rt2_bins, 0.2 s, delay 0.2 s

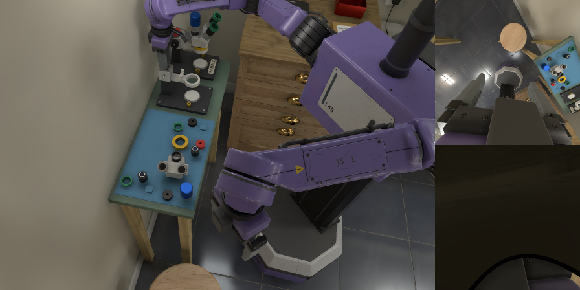R 380 -583 181, 0 0 -100, -69 -73 0, 36. L 576 113 405, 0 0 -100, 0 -100 0, 94. Camera 749 259 1012, -34 -44 -83, -85 53 6

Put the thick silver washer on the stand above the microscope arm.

0 127 128 124 128 128 128 255 128 128 128 128 128 128 0
